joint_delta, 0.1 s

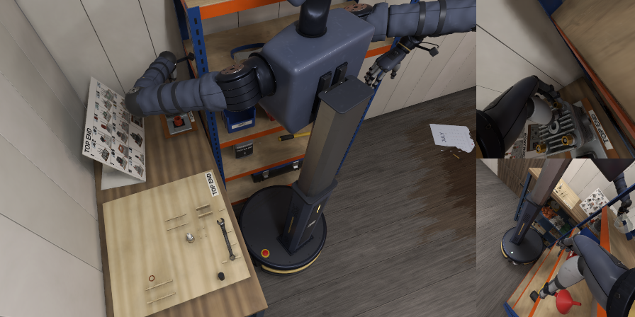R joints 72 143 -118 115 124 -70 -132, 18 -467 242, 0 0 -100, 13 99 0, 96, tips 15 -12 123, 21 106 124, 4 106 125, -13 107 122, -28 104 102. L joints 65 44 -86 87 46 -47 45, 624 207 186, 0 1 -100, -98 21 1, 9, tips 15 -32 124, 24 -57 126, 6 -56 126, -10 -40 66, -22 -39 59. Torso joints 930. Base. Camera -430 560 1135, 47 -30 -83, -59 -81 -4

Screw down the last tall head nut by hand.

R500500500499500499499500t500500500i500500500m500500500 L534509462452708596200498t500500500i500504500m500501499r500500500l500500500 B500500500
